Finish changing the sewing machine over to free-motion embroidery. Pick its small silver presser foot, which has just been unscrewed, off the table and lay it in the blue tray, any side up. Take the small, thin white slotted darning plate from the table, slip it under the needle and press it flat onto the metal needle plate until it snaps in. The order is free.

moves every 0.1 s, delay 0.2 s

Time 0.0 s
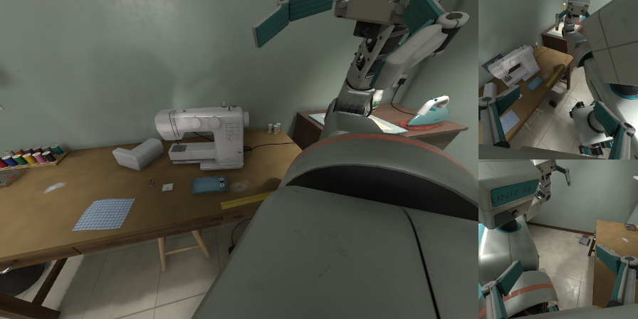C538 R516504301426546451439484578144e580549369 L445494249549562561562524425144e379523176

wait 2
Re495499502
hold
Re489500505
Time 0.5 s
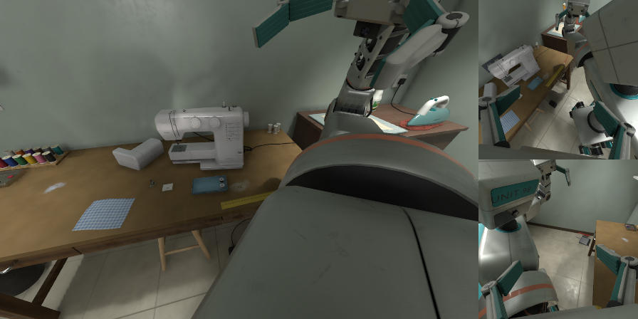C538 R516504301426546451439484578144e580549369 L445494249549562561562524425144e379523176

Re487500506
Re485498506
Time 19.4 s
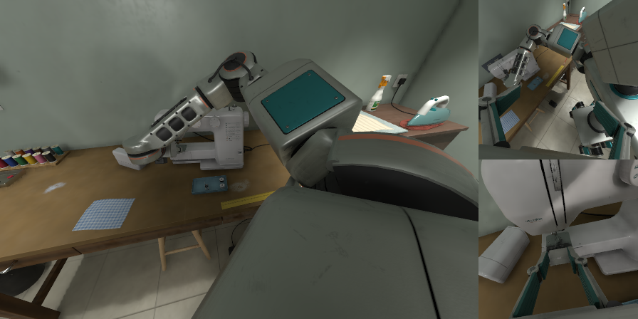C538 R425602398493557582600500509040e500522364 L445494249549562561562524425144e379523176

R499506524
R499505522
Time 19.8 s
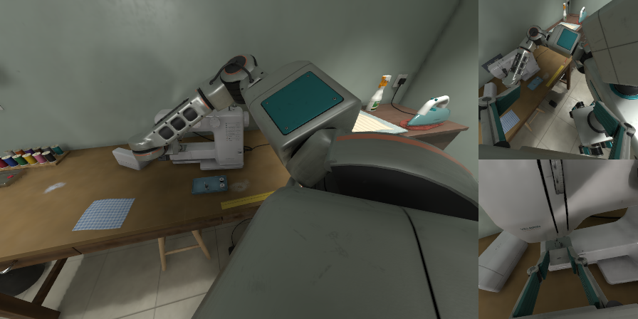C538 R425604406493557582600500508040e501524365 L445494249549562561562524425144e379523176

R499502515
hold
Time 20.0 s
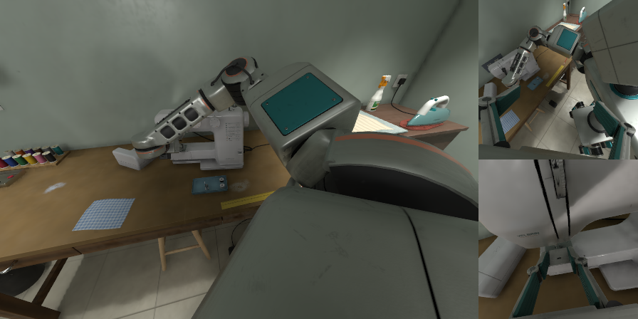C538 R424604409493557582600500509040e501525366 L445494249549562561562524425144e379523176

R500500505
hold
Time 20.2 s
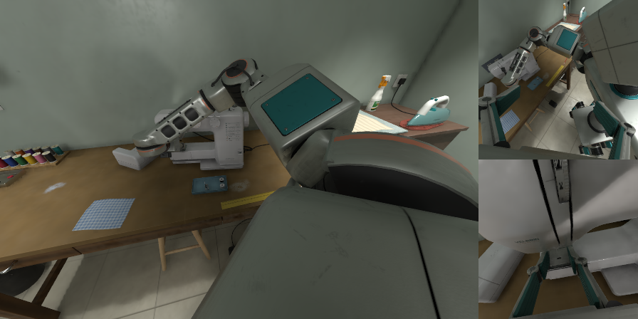C538 R424604411493557582600500508040e502525366 L445494249549562561562524425144e379523176

hold
hold
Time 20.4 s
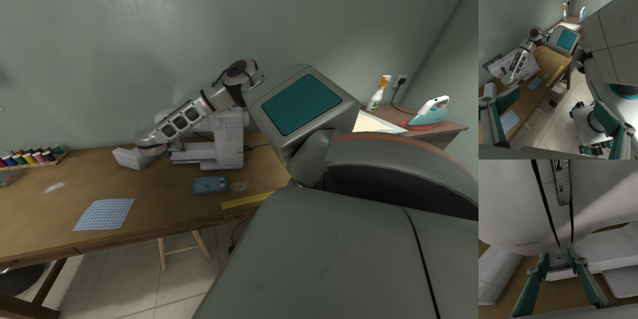C538 R424604412493557582600500509040e502526366 L445494249549562561562524425144e379523176

R500501500
R500502500
hold
R500501500500500500510
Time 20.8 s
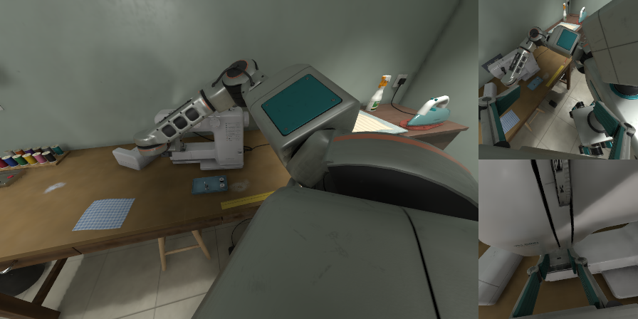C538 R424604412493557582600500508040e502526366 L445494249549562561562524425144e379523176

R500500500500500500504
R500500500
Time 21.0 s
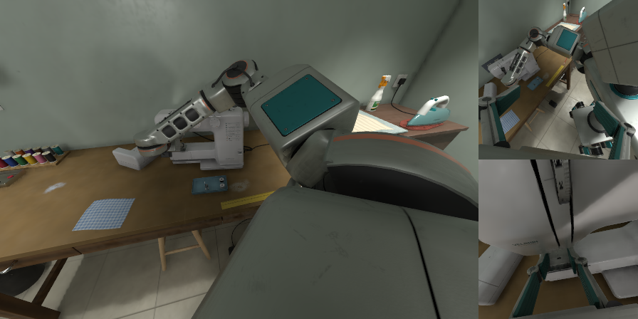C538 R424605412493557582600500508040e502526366 L445494249549562561562524425144e379523176

hold
R500500500500500500509
R500498500
R500495500
R500495500
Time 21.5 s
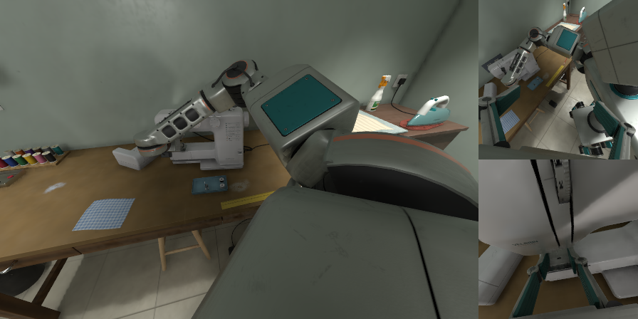C538 R424605412493557582600500508045e502526366 L445494249549562561562524425144e379523176

hold
hold
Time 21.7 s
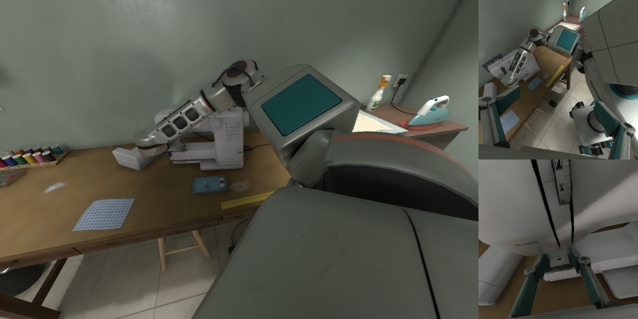C538 R424604412493557582600500509049e502526366 L445494249549562561562524425144e379523176

hold
hold
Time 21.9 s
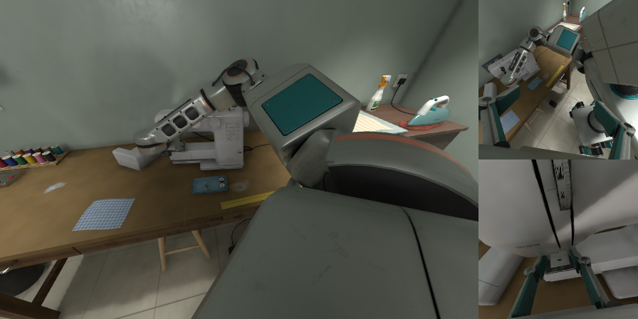C538 R424604412493557582600500509049e502525366 L445494249549562561562524425144e379523176

hold
R500500500500500500478
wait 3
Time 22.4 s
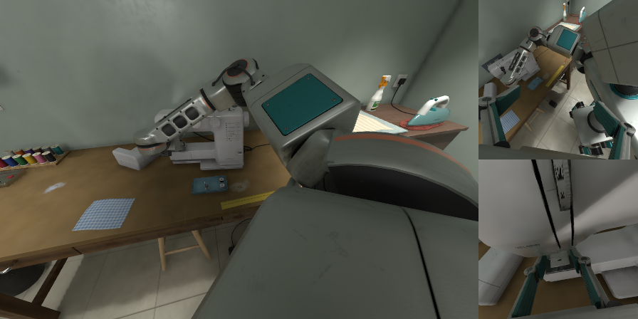C538 R424603412493557582600500508049e502525366 L445494249549562561562524425144e379523176

hold
hold
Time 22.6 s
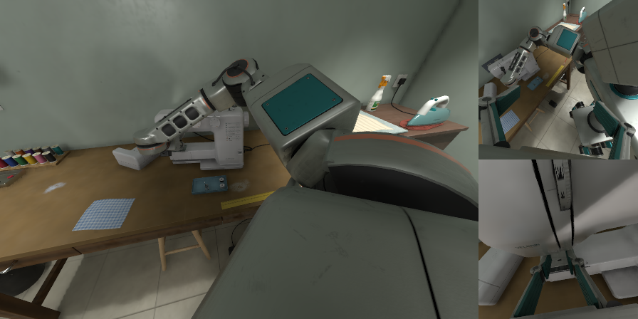C538 R424603412493557582600500508027e502525366 L445494249549562561562524425144e379523176

R500501500
R500503500
R500504500
R500504500
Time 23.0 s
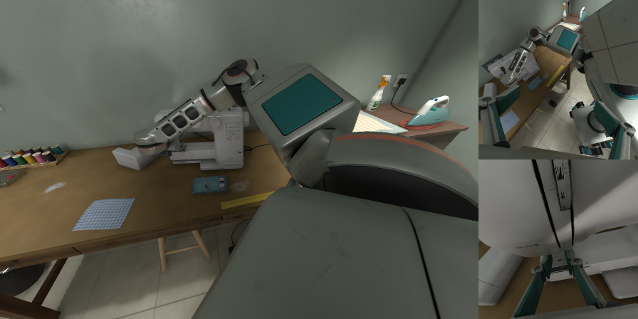C538 R424604412493557582600500508028e502526366 L445494249549562561562524425144e379523176

R500504500
hold
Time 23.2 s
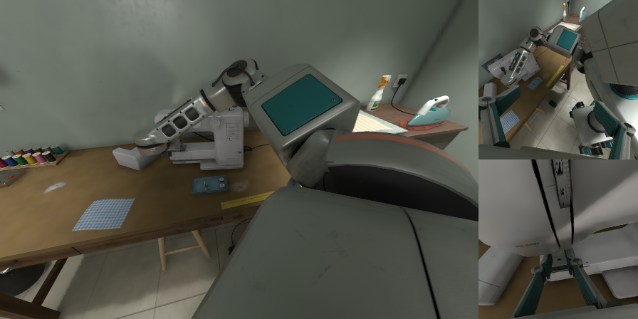C538 R424604412493558582600500508028e502526366 L445494249549562561562524425144e379523176

hold
hold
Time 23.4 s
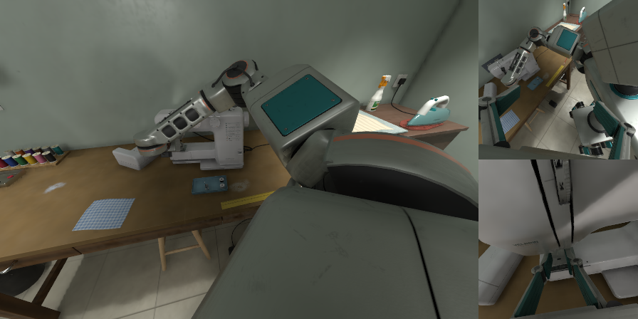C538 R424605412493557582600500508027e502526366 L445494249549562561562524425144e379523176

hold
R500501500
R500499500
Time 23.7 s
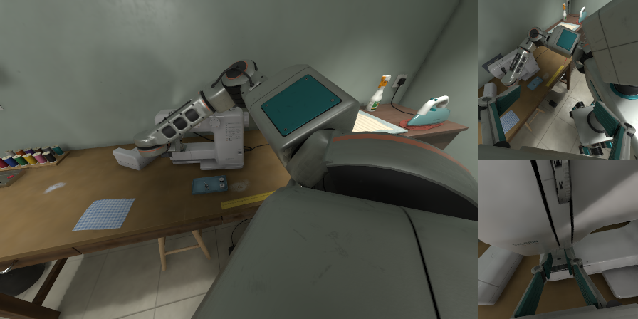C538 R424605412493557582600500508027e502526366 L445494249549562561562524425144e379523176

R500496500
R500495500500500500522
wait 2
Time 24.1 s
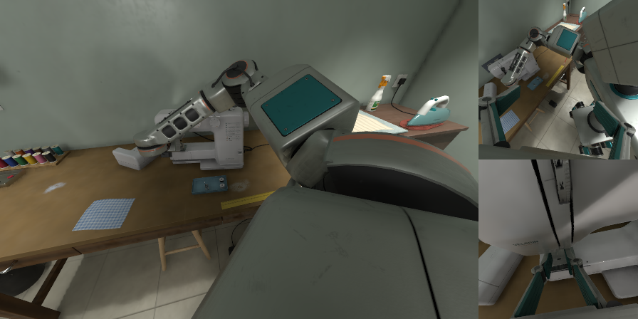C538 R424604412493557582600500509027e502526366 L445494249549562561562524425144e379523176

hold
hold
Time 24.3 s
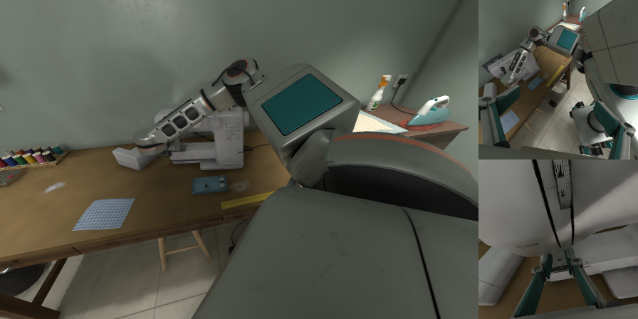C538 R424603412493557582600500508027e502525366 L445494249549562561562524425144e379523176

hold
hold
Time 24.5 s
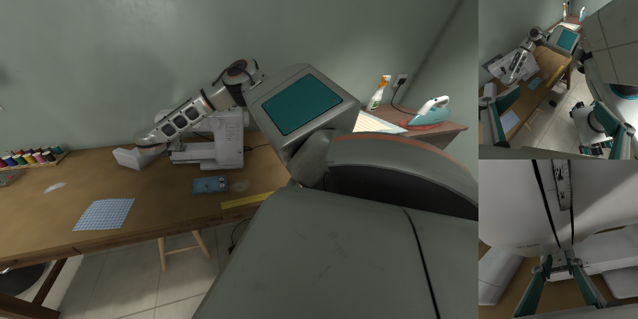C538 R424603412493557582600500508027e502525366 L445494249549562561562524425144e379523176

hold
hold
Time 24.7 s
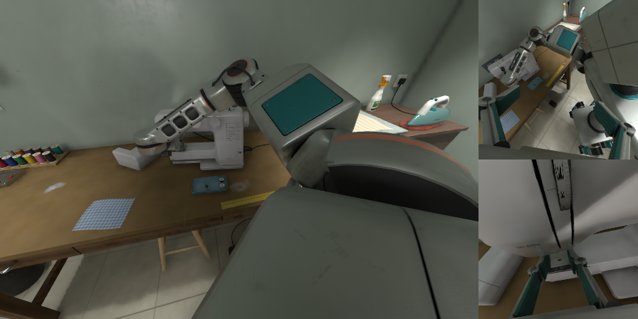C538 R424603412493557582600500508049e502525366 L445494249549562561562524425144e379523176

hold
R501500490
R502498479500500500504
R502496467499500500500
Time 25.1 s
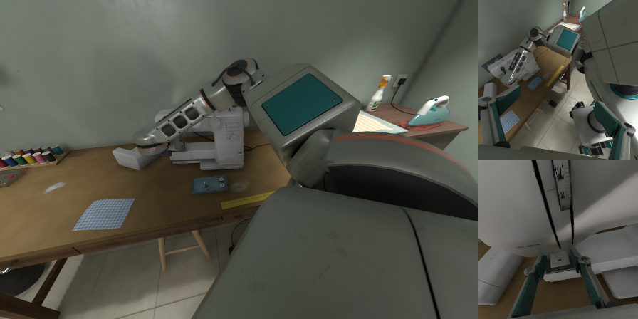C538 R424603412493557582600500508049e502525366 L445494249549562561562524425144e379523176

R502491459498500500520
R503484452495500499500
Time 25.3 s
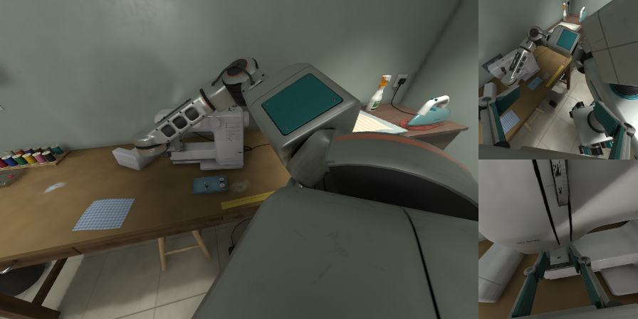C538 R424603409493557582600500508049e502525366 L445494249549562561562524425144e379523176

R504476449491501499514
R504471450489501499500
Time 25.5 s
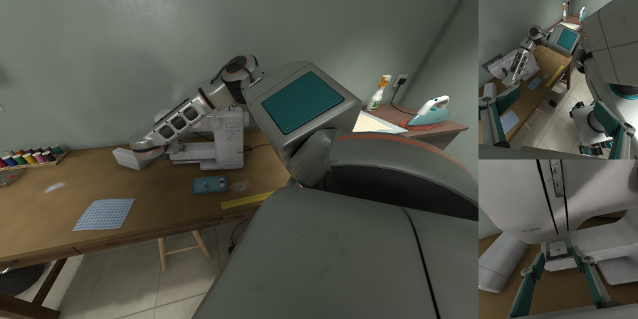C538 R425602401493558581600500509069e501521364 L445494249549562561562524425144e379523176

R503470454489501499507
R503476463491501499500
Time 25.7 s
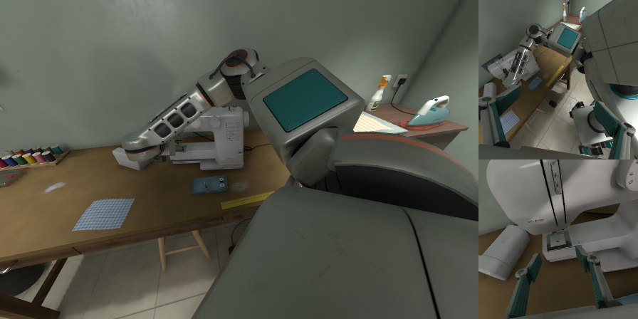C538 R425599394493561579600500509082e501519364 L445494249549562561562524425144e379523176

R502482473493501499500
R501489484495500499500
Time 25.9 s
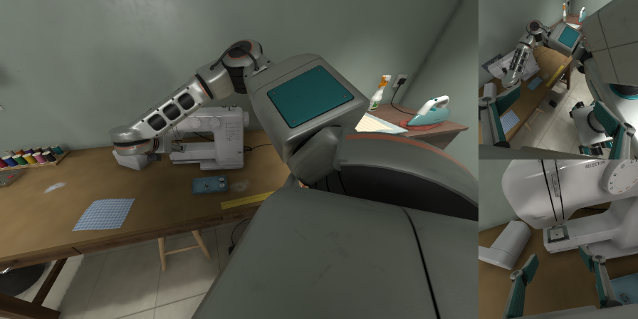C538 R426593385493567574600501508089e503514362 L445494249549562561562524425144e379523176

R501494492
hold
